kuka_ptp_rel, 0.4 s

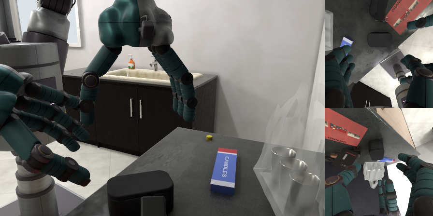R joints 67 58 55 109 -38 22 -143, 712 -238 990, 41 61 -68, -77 63 11, 129, tips 0 -80 232, 37 78 234, 0 77 235, -37 161 210. L joints -21 61 2 71 -24 59 88, 772 -114 1058, 0 0 -100, -63 -78 0, 190, tips 0 110 232, 37 -108 235, 0 -108 234, -37 -108 235. Torso joints 219. Camera 1138 -535 1228, -56 78 -29, 81 58 0

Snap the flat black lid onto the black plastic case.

END
